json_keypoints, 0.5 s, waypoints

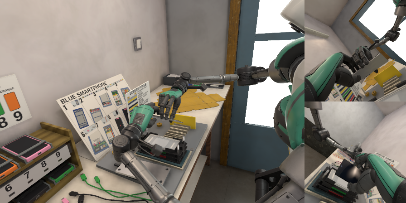R 475 -14 156, 5 61 -79, 1 79 61, 55, tips 15 13 124, 24 83 126, 6 83 125, -10 42 56, -22 42 51. L 519 13 169, 13 -87 -47, 5 48 -87, 13, tips 15 -32 125, 24 -61 125, 6 -61 125, -10 -40 61, -21 -40 55. Base. Camera 198 558 494, 47 -79 -38, -87 -48 -9
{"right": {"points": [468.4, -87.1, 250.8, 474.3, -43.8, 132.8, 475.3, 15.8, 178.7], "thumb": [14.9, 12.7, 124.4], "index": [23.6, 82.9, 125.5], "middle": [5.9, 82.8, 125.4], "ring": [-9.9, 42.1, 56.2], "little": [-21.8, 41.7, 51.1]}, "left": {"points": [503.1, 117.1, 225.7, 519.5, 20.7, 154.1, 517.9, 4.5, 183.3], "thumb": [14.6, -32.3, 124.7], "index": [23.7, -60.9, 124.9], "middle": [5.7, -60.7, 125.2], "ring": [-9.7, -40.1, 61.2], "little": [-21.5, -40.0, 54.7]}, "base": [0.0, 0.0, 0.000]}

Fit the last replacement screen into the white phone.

{"right": {"points": [472.3, -22.8, 250.0, 475.2, -14.1, 126.5, 475.5, 43.8, 145.7], "thumb": [17.8, 47.3, 115.5], "index": [22.2, 64.8, 123.4], "middle": [5.5, 65.8, 121.5], "ring": [-10.4, 41.6, 56.7], "little": [-21.2, 40.9, 51.7]}, "left": {"points": [501.5, 208.2, 269.2, 509.0, 150.9, 162.7, 508.3, 123.3, 183.0], "thumb": [14.7, -31.9, 124.8], "index": [23.7, -60.6, 124.9], "middle": [6.6, -61.3, 125.1], "ring": [-9.7, -39.9, 65.6], "little": [-20.9, -39.6, 58.7]}, "base": [0.2, 0.1, 0.000]}
